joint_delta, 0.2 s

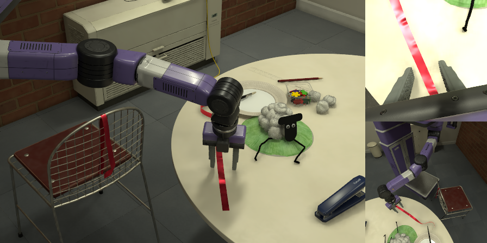R joints 68 83 93 39 105 85 -103, 401 -703 767, 21 -2 -98, -11 -99 0, 50. Torso joints 300. Camera -722 -671 1684, 82 6 -57, 7 -100 0

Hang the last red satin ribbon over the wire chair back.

R498500500504500500498500
